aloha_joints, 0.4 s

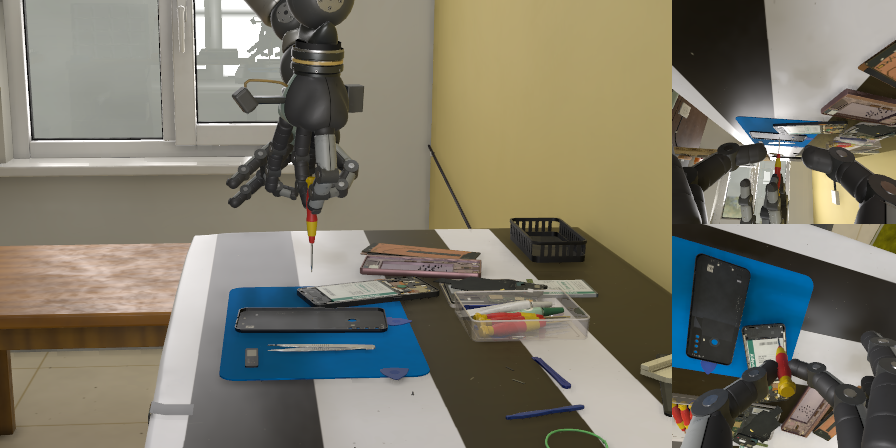R joints 88 0 -108 106 -68 -6 86, 344 83 823, -4 8 -100, -33 94 9, 6, tips 0 -13 144, 23 78 145, 0 10 146, -23 82 144. L joints 75 80 -119 112 -29 24 -63, 347 264 786, 0 -71 -70, 100 0 0, 29, tips 0 25 129, 23 -102 129, 0 -22 131, -23 -103 129. Torso joints 726. Base. Camera 307 -1061 1051, 6 97 -22, 100 -6 0
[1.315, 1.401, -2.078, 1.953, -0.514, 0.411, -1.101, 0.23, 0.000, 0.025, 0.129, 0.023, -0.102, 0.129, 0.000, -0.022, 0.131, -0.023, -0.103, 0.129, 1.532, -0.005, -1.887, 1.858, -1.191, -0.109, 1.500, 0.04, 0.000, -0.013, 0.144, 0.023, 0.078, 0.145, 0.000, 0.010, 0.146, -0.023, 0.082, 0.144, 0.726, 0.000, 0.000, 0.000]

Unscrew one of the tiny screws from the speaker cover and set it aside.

[1.316, 1.400, -2.077, 1.954, -0.514, 0.411, -1.100, 0.23, 0.000, 0.025, 0.129, 0.023, -0.102, 0.129, 0.000, -0.022, 0.130, -0.023, -0.102, 0.130, 1.480, -0.003, -1.852, 1.880, -1.245, -0.203, 2.000, 0.00, 0.000, 0.005, 0.134, 0.023, 0.078, 0.145, 0.000, -0.019, 0.129, -0.023, 0.082, 0.144, 0.726, 0.000, 0.000, 0.000]
